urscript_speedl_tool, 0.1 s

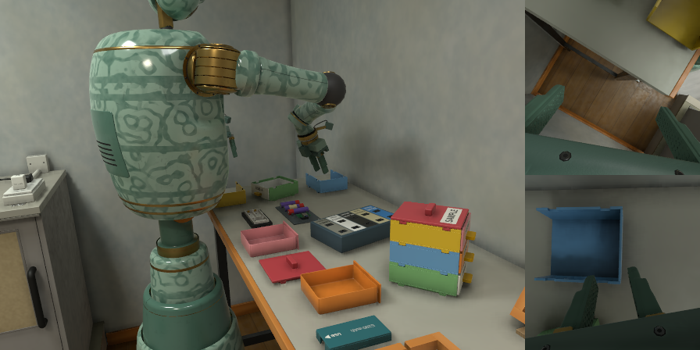R 189 359 1411, 33 92 21, 52 1 -85, 37. L -182 339 1608, 21 94 -27, -81 1 -59, 110. Base. Camera 454, -1 25 97, 100 6 0

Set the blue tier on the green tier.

speedl(in_tool([0.059, 0.026, 0.022, -0.20, -0.04, 0.47]), a=5) # right
rq_move(169) # right
speedl(in_tool([0.000, 0.000, 0.000, 0.00, 0.00, 0.00]), a=5) # left
rq_move(0) # left
set_base([0.000, 0.000, 0.00])
